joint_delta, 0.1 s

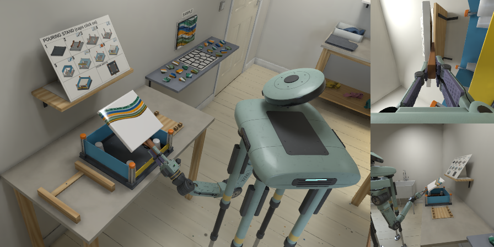R joints -37 7 -72 119 -102 -51 -16, 256 523 961, 52 65 55, 34 43 -84, 14. Torso joints 609. Base. Camera -919 630 2085, 77 -16 -62, -11 -99 11

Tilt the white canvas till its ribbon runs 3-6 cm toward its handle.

R503502499496488502511487 B500500500
